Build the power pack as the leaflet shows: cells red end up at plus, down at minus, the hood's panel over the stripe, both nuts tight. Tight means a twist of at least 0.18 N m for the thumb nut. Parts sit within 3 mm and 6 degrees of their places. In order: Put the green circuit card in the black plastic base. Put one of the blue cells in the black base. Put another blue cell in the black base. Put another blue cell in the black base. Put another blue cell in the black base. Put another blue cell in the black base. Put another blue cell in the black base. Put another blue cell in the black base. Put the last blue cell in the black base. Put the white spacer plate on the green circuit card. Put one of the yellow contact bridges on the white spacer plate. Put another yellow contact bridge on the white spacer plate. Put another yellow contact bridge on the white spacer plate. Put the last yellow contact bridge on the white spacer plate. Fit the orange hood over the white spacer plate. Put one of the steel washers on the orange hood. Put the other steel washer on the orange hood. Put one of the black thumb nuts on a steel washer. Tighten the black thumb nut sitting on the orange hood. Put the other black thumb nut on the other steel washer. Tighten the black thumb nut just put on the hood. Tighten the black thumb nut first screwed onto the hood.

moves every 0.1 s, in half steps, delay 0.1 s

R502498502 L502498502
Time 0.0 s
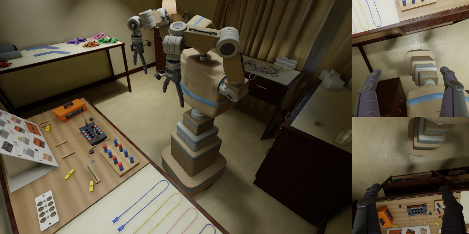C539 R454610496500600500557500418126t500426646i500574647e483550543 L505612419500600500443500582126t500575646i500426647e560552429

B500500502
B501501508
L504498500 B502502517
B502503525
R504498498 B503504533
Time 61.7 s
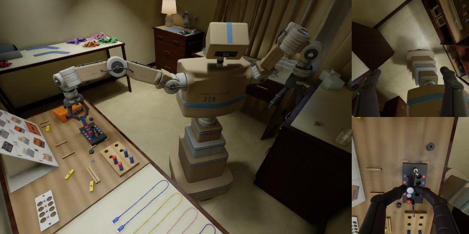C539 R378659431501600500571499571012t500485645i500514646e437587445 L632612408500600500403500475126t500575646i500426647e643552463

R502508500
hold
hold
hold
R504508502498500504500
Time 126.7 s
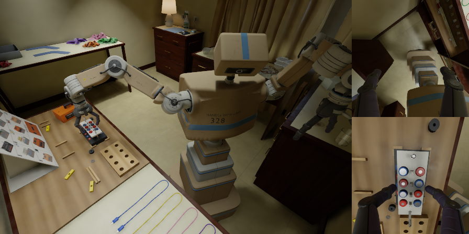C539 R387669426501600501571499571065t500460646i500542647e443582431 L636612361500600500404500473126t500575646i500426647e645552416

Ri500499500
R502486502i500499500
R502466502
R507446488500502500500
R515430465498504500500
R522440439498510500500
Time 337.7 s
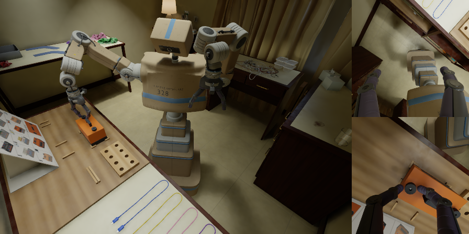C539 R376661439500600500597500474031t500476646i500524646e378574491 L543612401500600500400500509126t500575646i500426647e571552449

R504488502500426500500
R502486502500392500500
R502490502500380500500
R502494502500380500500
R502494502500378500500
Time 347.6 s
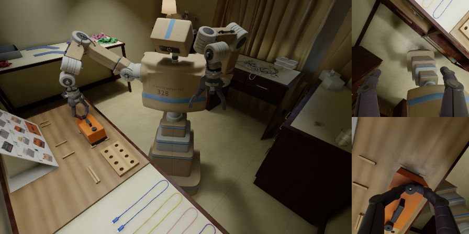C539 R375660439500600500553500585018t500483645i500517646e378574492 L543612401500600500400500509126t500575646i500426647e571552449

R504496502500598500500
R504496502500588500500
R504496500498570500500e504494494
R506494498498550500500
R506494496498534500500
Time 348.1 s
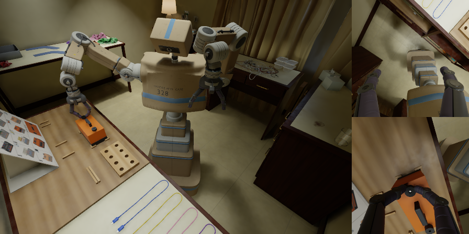C539 R375661440499600501597500524015t500484645i500515645e378573492 L542612401500600500400500509126t500575646i500426647e571552449

R504496494498522500500
R505496492498512500500t500522489i500473485
Rt500518491i500478488
hold
Rt500497503i500506506
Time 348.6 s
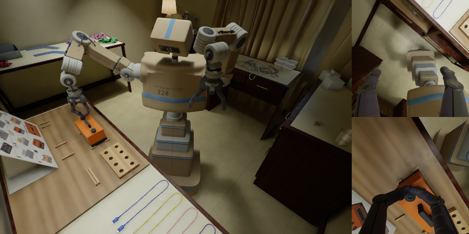C539 R375660440499600501600501509000t500492643i500503641e378574492 L543612401500600500400500509126t500575646i500426647e571552449

R502496496t500498503
Rt500483503i500521505
Rt500485501i500523503
Ri500525502
R504498498500500500500i500518500
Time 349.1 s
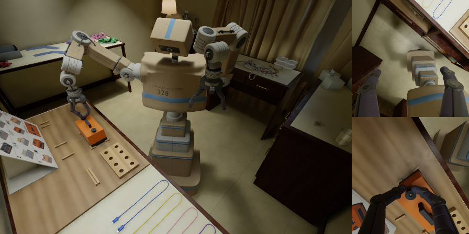C539 R376660439499600500600501509026t500477646i500520647e378574491 L543612401500600500400500509126t500575646i500426647e571552449

Ri500504500
R502496504i500497500
Ri500494500
hold
hold
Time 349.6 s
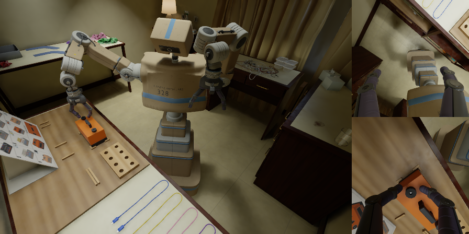C539 R376660439500600501600500509034t500475646i500526646e378574492 L543612401500600500400500509126t500575646i500426647e571552449

hold
R504496496
R505496490500498500500
R505496490500484500500
R502496496500470500500
R502496498498462500500
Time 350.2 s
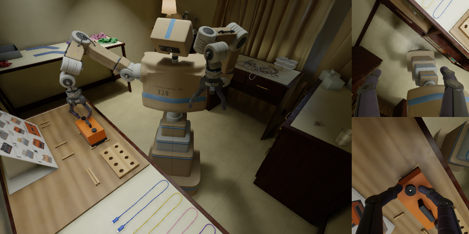C539 R376660437500600501599500517033t500475646i500525646e378573489 L543612401500600500400500509126t500575646i500426647e571552449

R502496500498460500500
R502496500500460500500
R502496498500464500500
R502496498500478500500
R504496500500492500500
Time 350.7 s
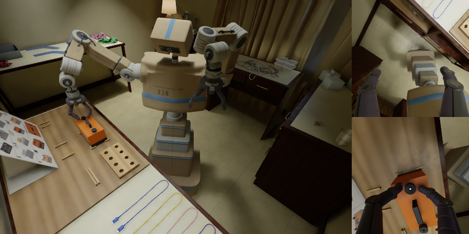C539 R376660436500600500587500549033t500475646i500525646e379572489 L543612401500600500400500509126t500575646i500426647e571552449

hold
hold
hold
Rt500505500i500495500
hold
Rt500505500
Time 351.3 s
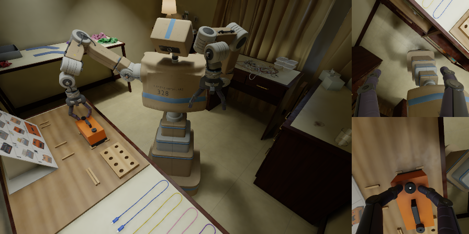C539 R376660436500600501587500550027t500478646i500522646e379572489 L543612401500600500400500509126t500575646i500426647e571552449

Rt500505500i500495500
Rt500501500i500495500
Rt500501500i500499500
R502498502t500511496i500486495
Rt500521491i500473487
Rt500528486i500463479
hold
Ri500463480
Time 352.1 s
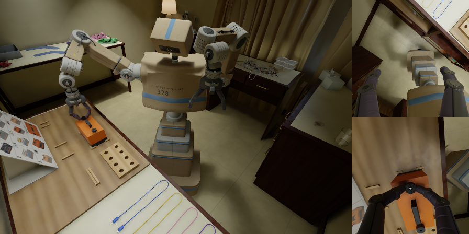C539 R376660436500600501587500550019t500482645i500518646e379572489 L543612401500600500400500509126t500575646i500426647e571552449

hold
R504496502498514500500
R502496502498540500500
R502496502500552500500
R502496502500544500500
R502496502500534500500
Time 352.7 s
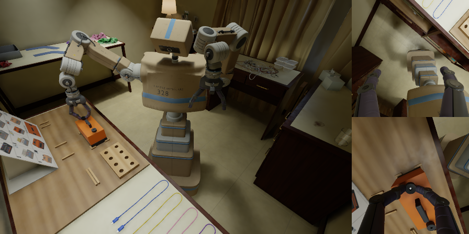C539 R376660436500600500598500522017t500483645i500517646e378573489 L543612401500600500400500509126t500575646i500426647e571552449

R502496502500522500500
R502496502500514500500
hold
hold
R504496502500516500500
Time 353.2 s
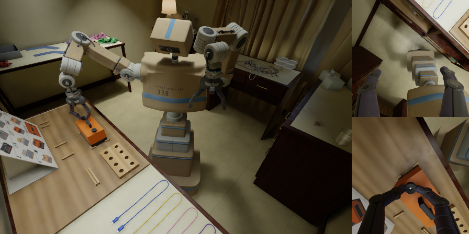C539 R376660436501600500599499511017t500483645i500517646e378574489 L543612401500600500400500509126t500575646i500426647e571552449

R504496502500530500500
R502496502500528500500
R502496502500520502500
R502496502500512502500
hold
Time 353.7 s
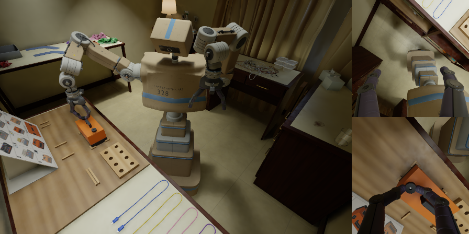C539 R376660436500600500600500492017t500483645i500517646e378574489 L543612401500600500400500509126t500575646i500426647e571552449

hold
R502496502500514500500t500526487i500462478
R502496502500526500500t500527486i500461476
R502496502500526500500
R502496502500520500500
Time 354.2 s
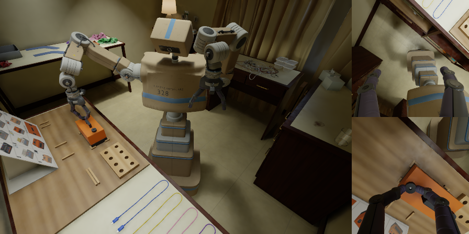C539 R376660436500600500598500480017t500483645i500517646e377575489 L543612401500600500400500509126t500575646i500426647e571552449

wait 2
Rt500521490i500469484
Rt500507497i500488496
Rt500499500i500501500
Rt500497500i500503500
Rt500495500i500505500
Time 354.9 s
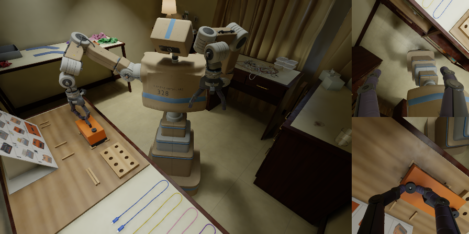C539 R376660436500600500597500476021t500481645i500519646e377575489 L543612401500600500400500509126t500575646i500426647e571552449

hold
hold
hold
R502496502500494500500t500499500i500501500
R502492502500464500500t500498500i500501500
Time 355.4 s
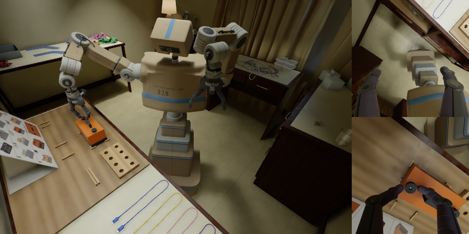C539 R376660436500600500597500476029t500477645i500523646e377575489 L543612401500600500400500509126t500575646i500426647e571552449

R502488504500432500500t500498501
R504490504498416500500
R504496502498414502500i500501500
R502502502500414502500
R502504502500416502500
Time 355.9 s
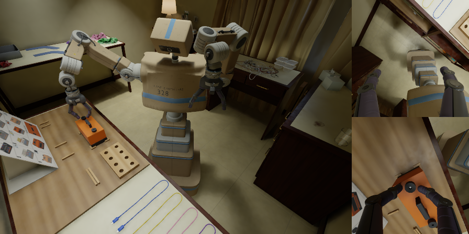C539 R376660437500600500588500547033t500475646i500524646e379572489 L543612401500600500400500509126t500575646i500426647e571552449

R502500502500448500500e508492495
R502498502
hold
hold
Rt500506500i500496501
R502496502
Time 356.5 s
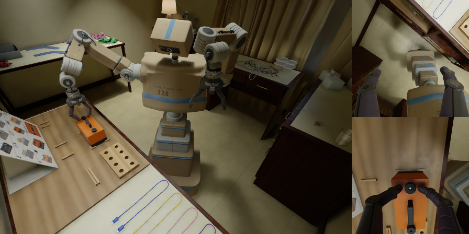C539 R376660437500600500576500565033t500475646i500524646e380571489 L543612401500600500400500509126t500575646i500426647e571552449

Rt500506500i500496500
Rt500506500i500494500
Rt500503500i500494500
Rt500500499
Rt500507497i500491497
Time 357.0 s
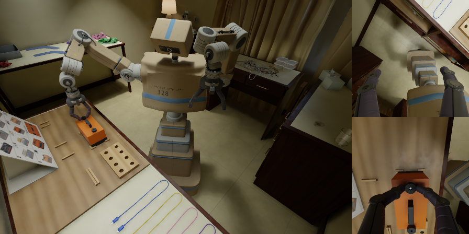C539 R376660437500600500576500565020t500481646i500518647e380571489 L543612401500600500400500509126t500575646i500426647e571552449

Rt500519492i500476488
Rt500529486i500463478
Rt500531484i500460475
hold
Ri500460475
R502496502498506500500
R502496502498538500500
R502496502500568500500
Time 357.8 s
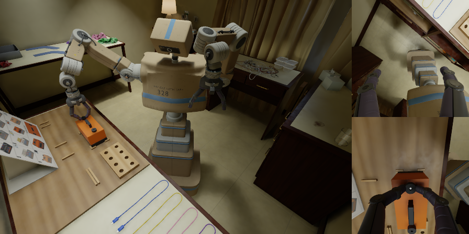C539 R376660437500600499579500561017t500484646i500517646e380572490 L543612401500600500400500509126t500575646i500426647e571552449

R502496502500566500500
R502496502500546500500
R502496502500528500500
R502496500500520500500
R502496500500512500500
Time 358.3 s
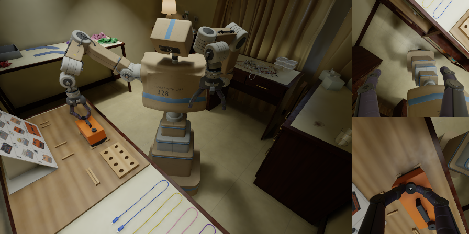C539 R376660437500600500597500523017t500483646i500517646e379573490 L543612401500600500400500509126t500575646i500426647e571552449

hold
hold
R502496502500514500500
R502496502500526500500
R502496502500526500500
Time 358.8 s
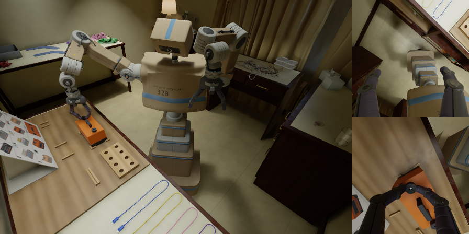C539 R376660437500600500599500515017t500483646i500517646e378573490 L543612401500600500400500509126t500575646i500426647e571552449

R502496502500520502500
R502496502500512502500
hold
hold
Rt500516493i500477490
Rt500499500i500499500
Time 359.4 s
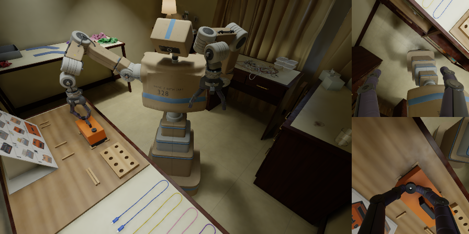C539 R376660437500600500600500505018t500483646i500518646e378573490 L543612401500600500400500509126t500575646i500426647e571552449

Rt500498500i500502500
Rt500496500i500503500
Rt500494500i500506500
Rt500493500
Rt500496500
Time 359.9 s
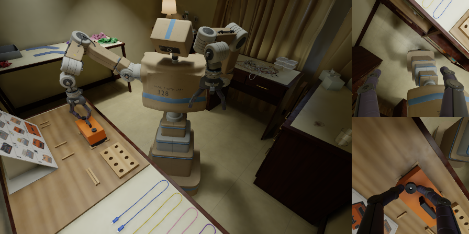C539 R376660437500600500600500504033t500475646i500524647e378573490 L543612401500600500400500509126t500575646i500426647e571552449

Ri500501500
R504486500
R508468497
R515456487500492500500
R526458476500478500500
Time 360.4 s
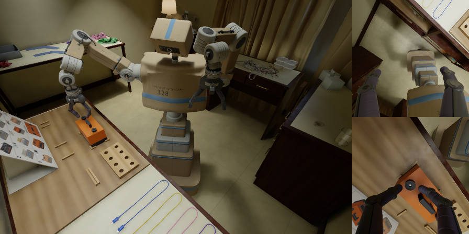C539 R377655435499600500600501506034t500475646i500525647e381570489 L543612401500600500400500509126t500575646i500426647e571552449

R536470469500468500500
R541484463500464498500
R543492461500464498500
R543496461498464500500e511500457
R543496461498464500500e509502457
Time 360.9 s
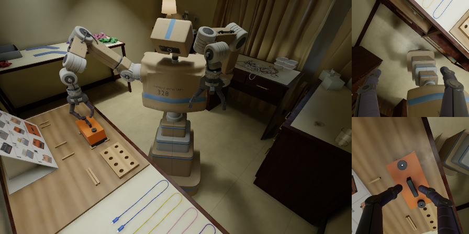C539 R388651425500600500593500536034t500475646i500525647e386566480 L543612401500600500400500509126t500575646i500426647e571552449

R543496461498464500500e509506455
R545500459500464500500e509510453
R541506461500466500500e509512453
R537512467498470500500e509512459
R528520478498478498500e502516468
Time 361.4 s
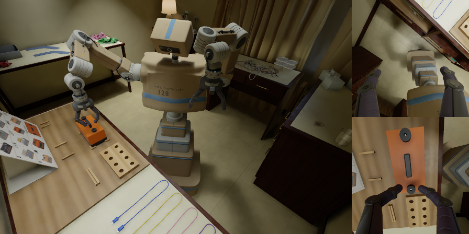C539 R398653414499600500577501563034t500475646i500525647e389568468 L543612401500600500400500509126t500575646i500426647e571552449

R517520489500488498500e496520476
R506508496e493516485
R504500500498498500500e494510494
Re496506496
hold
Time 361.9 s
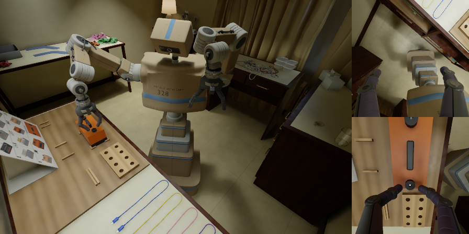C539 R400656413500600500573500568034t500475646i500525647e388571465 L543612401500600500400500509126t500575646i500426647e571552449

hold
hold
R500504502
R500512502
R500514502
R502512502
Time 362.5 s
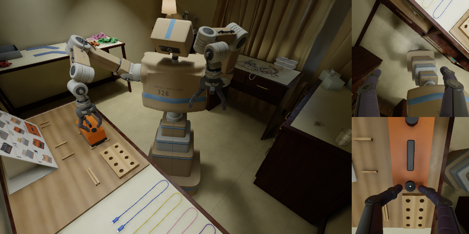C539 R400659413500600500573500568034t500475646i500525647e387572465 L543612401500600500400500509126t500575646i500426647e571552449

R502508502
R502504502
hold
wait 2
Rt500505500i500494500
hold
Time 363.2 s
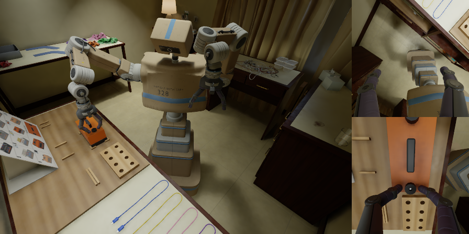C539 R400660413500600500573500568034t500475646i500525647e387573464 L543612401500600500400500509126t500575646i500426647e571552449

Rt500505500i500494500
Rt500505500i500494500
Rt500505500i500494500
Rt500501500i500498499
Rt500511496i500482493
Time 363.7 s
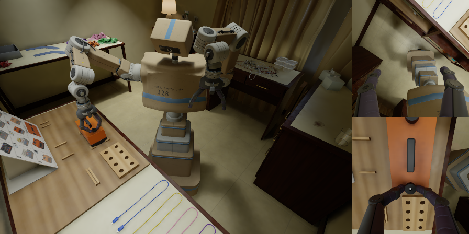C539 R400660413500600500573500568019t500482646i500518647e387573464 L543612401500600500400500509126t500575646i500426647e571552449

Rt500522490i500468483
Rt500529484i500458474
hold
Rt500529484i500458474
Rt500528485
R504496502500514500500
R504496502500536500500
R504496502500546500500
R502496502500544502500
